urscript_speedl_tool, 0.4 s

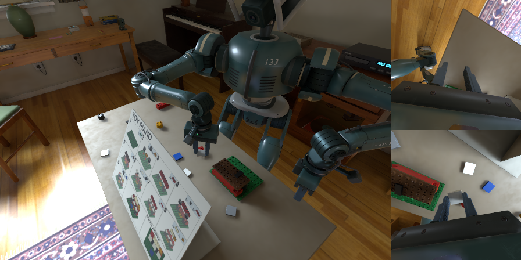R 4 538 487, -1 100 1, -97 -1 24, 31. L 308 556 326, 1 100 0, -67 0 -75, 39. Base. Camera 633, -2 66 75, 100 4 0

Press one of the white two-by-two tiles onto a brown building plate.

speedl(in_tool([0.098, -0.235, -0.015, 0.00, 0.00, -1.27]), a=5) # right
rq_move(214) # right
speedl(in_tool([0.000, 0.000, 0.000, 0.00, 0.00, 0.00]), a=5) # left
rq_move(165) # left
set_base([0.000, 0.000, 0.000])
